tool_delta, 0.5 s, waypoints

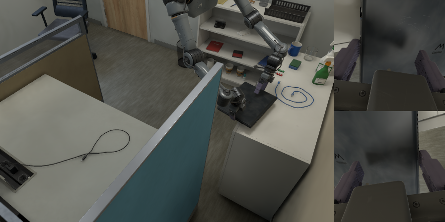R 418 1092 1064, 27 91 30, -62 41 -67, 94. L 598 1093 1256, -28 92 -29, -62 -40 -68, 94. Base. Camera 1953, -1 71 70, 100 1 0

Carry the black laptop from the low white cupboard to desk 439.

R501481506508500498500 L500522503492500501500 B383581433
